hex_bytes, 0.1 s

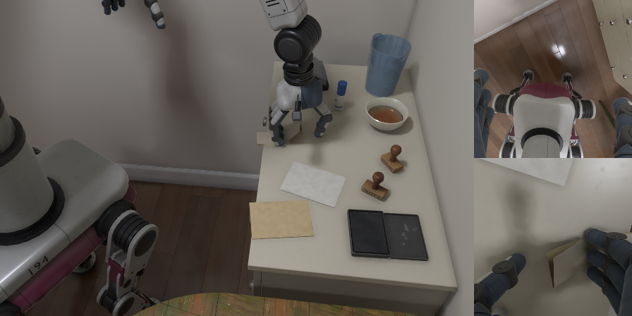R 124 672 728, 10 100 -1, -99 10 7, 66, tips 0 -39 145, 23 44 147, 0 44 146, -23 45 146. L -246 500 959, 0 100 0, 81 0 -59, 126, tips 0 76 145, 23 -74 147, 0 -74 147, -23 -74 147. Camera 694, -2 72 70, 100 3 0

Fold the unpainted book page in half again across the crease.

7F58037FC8008008007568007DF800800800800800800800800800800800800800800800800000800800800800800800800800800800800800
